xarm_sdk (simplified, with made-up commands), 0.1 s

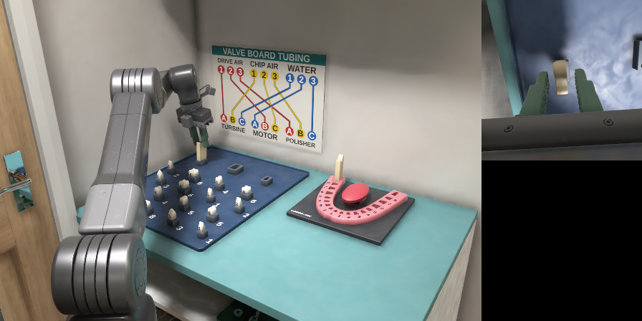R 746 402 82, 21 -1 -98, -3 -100 0, 30. Base. Camera -256 -512 595, 73 55 -40, 59 -81 -4
arm.set_servo_cartesian([746.1, 401.6, 82.1, 179.9, -12.1, -1.6])
arm.set_gripper_position(232)
base.move(0.0, 0.0, 0.0)

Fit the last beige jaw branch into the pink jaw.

arm.set_servo_cartesian([745.9, 402.0, 71.8, 179.9, -12.1, -1.5])
arm.set_gripper_position(0)
base.move(0.1, 0.0, 0.0)
